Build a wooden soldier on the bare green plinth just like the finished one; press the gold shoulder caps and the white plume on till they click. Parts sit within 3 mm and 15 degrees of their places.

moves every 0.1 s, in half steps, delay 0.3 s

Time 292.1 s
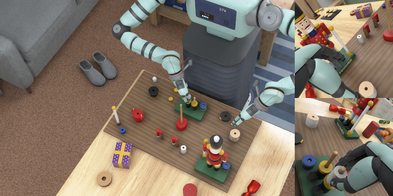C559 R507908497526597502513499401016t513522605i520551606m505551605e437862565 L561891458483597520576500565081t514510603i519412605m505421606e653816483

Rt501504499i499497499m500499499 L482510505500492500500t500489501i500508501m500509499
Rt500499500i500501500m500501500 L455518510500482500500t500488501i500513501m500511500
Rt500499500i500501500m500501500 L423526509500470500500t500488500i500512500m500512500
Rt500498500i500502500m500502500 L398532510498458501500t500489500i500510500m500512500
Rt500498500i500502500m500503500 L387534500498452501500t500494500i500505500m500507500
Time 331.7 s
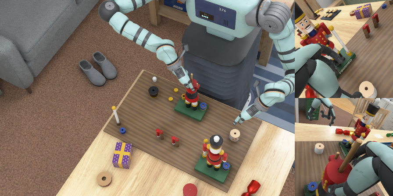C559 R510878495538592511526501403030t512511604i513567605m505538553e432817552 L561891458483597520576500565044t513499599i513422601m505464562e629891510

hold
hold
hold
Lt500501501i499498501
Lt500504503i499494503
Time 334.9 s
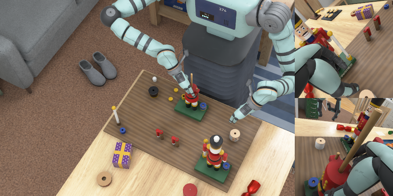C559 R510887495537592511526501403043t512501604i512577605m505536562e432824552 L552889458485597517574499567021t513484605i513437605m505464563e626890507

R483458507500502500500 L377468506488488491500e357466450
R471460514501506502500 L379470506488488491500e360460464
R441486534501514506500 L393482506491490492500
R410516551500522509500 L409500506492492493500e409456478
R396530559500526509500 L432524506494494497500e444466483
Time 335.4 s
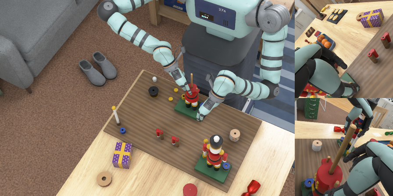C559 R506880495538592510524501403043t512501604i512577605m505536562e431817555 L517881458495600506566499575021t513484605i513437605m505464563e596886491

R395534558500524509500 L458546503496496498500e468482493
R398534556500524509500 L482568501
R400532555501524511500 L500584500
R405528552501524511500 L507588501
R416526546500522509500 L505584502
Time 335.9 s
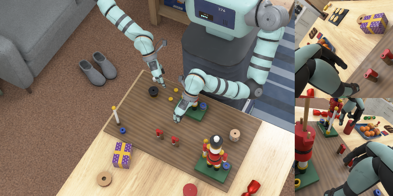C559 R478884508533594502503501400043t512501604i512577605m505536562e422814580 L497887458501600500561499580021t513484605i513437605m505464563e578879487

R441520534501514506500 L504566502
R468514521500508504500 L504546502
R490508510501504502500 L504536500
L504534500
L505530502e482492496
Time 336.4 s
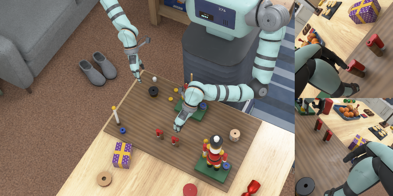C559 R454891519526597496485500401043t512501604i512577605m505536562e421813603 L497908458501600500561500579021t513484605i513437605m505464563e585884490

L505524502e481490495
L504514502e477490497
L502508503e473492497
L494504501
L486500499
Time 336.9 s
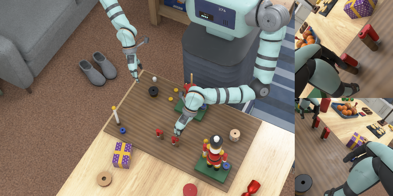C559 R452891520526597496483500401043t512501604i512577605m505536562e422812605 L497917458500600500561500579021t513484605i513437605m505464563e587885491

L485498497
L487498494
L490498490
L493498488
L494500485
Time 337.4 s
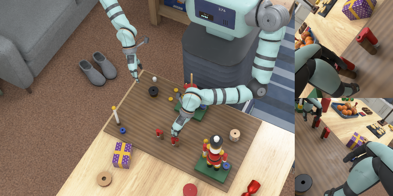C559 R452891520526597496483500401043t512501604i512577605m505536562e422812605 L493918457500600500561499579021t513484605i513437605m505464563e584884491

L497498483
L502498483
L506500483
L509498483
L512498484
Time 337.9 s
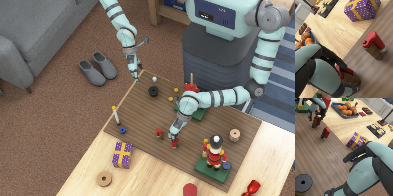C559 R452891520526597496483500401043t512501604i512577605m505536562e422812605 L491917453500600500561499579021t513484605i513437605m505464563e581881489

L517500486
L519500489
L521498493
L523498496
L523500501
